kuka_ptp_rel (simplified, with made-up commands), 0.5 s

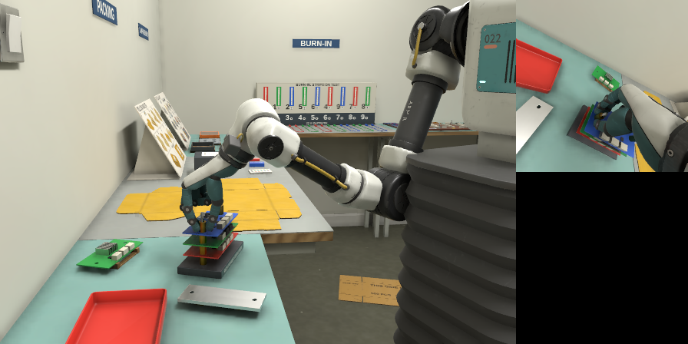R joints 19 -3 104 -25 -90 32, 498 -280 902, 0 0 -100, 77 -63 0, 9, tips 15 35 125, 24 58 127, 7 60 126, -10 40 66, -22 39 60. Torso joints 364. Base. Camera 757 500 1190, -42 -88 -22, -90 43 0

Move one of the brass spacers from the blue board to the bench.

GRIP(0.0)
SET_thumb({thumb_x 0.5, thumb_y 6.8, thumb_z -2.3})
SET_index({index_x -0.4, index_y -3.9, index_z -1.7})
SET_middle({middle_x 0.1, middle_y -1.5, middle_z -0.9})
SET_ring({ring_x 0.1, ring_y -0.3, ring_z -1.8})
SET_little({little_x 0.7, little_y 0.5, little_z -2.7})
